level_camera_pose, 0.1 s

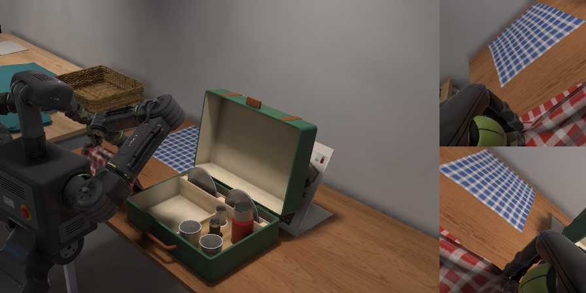R -308 915 1627, 0 100 0, 75 0 67, 0, tips 15 35 125, 23 48 125, 4 52 126, -12 48 122, -28 49 109. L -462 915 1791, -1 100 1, -74 0 -68, 0, tips 15 -38 125, 21 -53 126, 4 -49 126, -13 -47 122, -27 -49 110. Base. Camera 1021, 0 46 89, 100 -1 0
R423729657500600500575500567000t500500500i500500500m500500500r500500500l500500500 L384729698499600501426500432000t500500500i500500500m500500500r500500500l500500500 B500500500

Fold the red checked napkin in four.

R421717655499600500574501567000t502519494i497490496m500495498l500501500 L382717696499600501426500432000t502480492i499510496m501507497
